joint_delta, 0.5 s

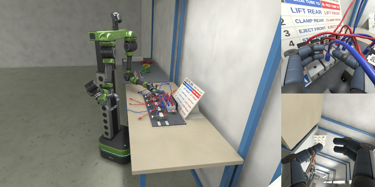R joints 75 13 114 40 -101 -80, 403 -612 281, 97 18 -16, 8 42 91, 24, tips 0 -21 130, 12 20 130, -12 20 131. L joints -18 -13 102 77 -33 17, 567 24 107, 97 -16 -17, -17 -99 -1, 17, tips 0 18 129, 12 -16 131, -12 -16 131. Torso joints 661. Base. Camera 961 -1466 804, -37 83 -40, 91 41 0

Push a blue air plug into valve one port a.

R500500499500500500501t500500499i500500500m500500500 L645396662348269495507t500504500i500497500m500497500 B500500500
